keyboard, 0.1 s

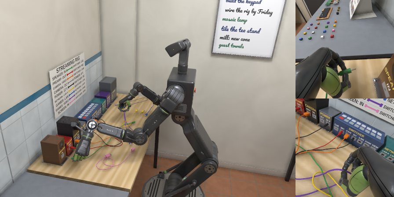R -148 920 1735, 0 94 -35, -100 2 3, 0, tips 18 36 106, 20 50 108, 6 45 64, -10 43 57, -22 42 51. L -392 966 1214, -46 89 -5, -11 -1 99, 0, tips 18 -34 106, 19 -54 108, 7 -45 63, -10 -43 56, -22 -41 51. Base. Camera 1826, 2 42 91, 100 -4 0

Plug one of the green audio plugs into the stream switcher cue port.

L> d3 r3 s9 q3 x1
